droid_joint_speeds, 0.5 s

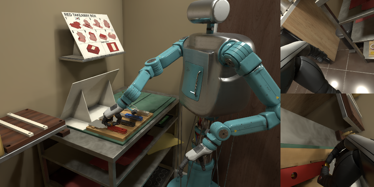R joints 70 -15 -92 36 30 -70 66, 589 17 914, 0 -27 -96, 100 -7 2, 2, tips 18 34 106, 18 57 107, 7 45 64. L joints -35 28 4 120 15 -43 15, 270 330 804, 0 0 -100, -100 0 0, 96, tips 15 12 123, 21 -106 124, 4 -106 125. Torso joints 401. Base. Camera 699 999 1432, -25 -91 -32, -96 26 0

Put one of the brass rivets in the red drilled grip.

[-0.01, -0.04, 0.01, -0.09, 0.01, 0.01, -0.03, 1.00, 0.000, 0.000, 0.000, 0.000, 0.000, 0.000, 0.000, 0.000, 0.000, 0.00, 0.00, 0.00, 0.00, 0.00, 0.00, 0.00, 0.00, 0.000, 0.000, 0.000, 0.000, 0.000, 0.000, 0.000, 0.000, 0.000, 0.000, 0.000, 0.000, 0.000]
